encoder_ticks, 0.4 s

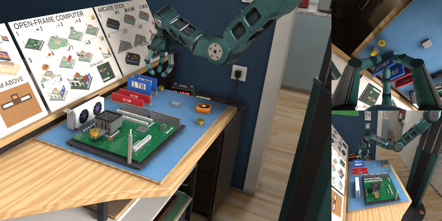R joints 47 32 77 -31 -78 -127, 404 -430 105, 8 -7 -99, 17 98 -6, 31, tips 0 -24 152, 21 12 152, -21 12 152. Torso joints 751. Base. Camera 478 946 563, -8 -91 -41, -100 5 7
2586,2410,2927,1697,1161,598,31,0,-24,152,21,12,152,-21,12,152,751,0,0,2048

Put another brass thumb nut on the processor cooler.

2623,2497,2670,1687,1267,617,31,0,-24,152,21,12,153,-21,12,153,751,0,0,2048
